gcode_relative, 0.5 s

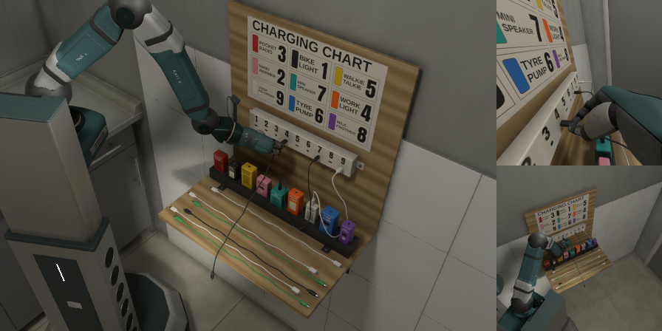R 183 -595 1064, 62 -49 -61, -62 -79 0, 0, tips 17 39 124, 18 54 125, 7 44 65. Base. Camera -920 -696 1989, 73 13 -67, 17 -99 0

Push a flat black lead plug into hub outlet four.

G91 G1 X1.8 Y-0.7 Z0.1 A0.1 B-0.1 C0.6 S0.1
M100 (middle) 0.0 0.4 -1.9
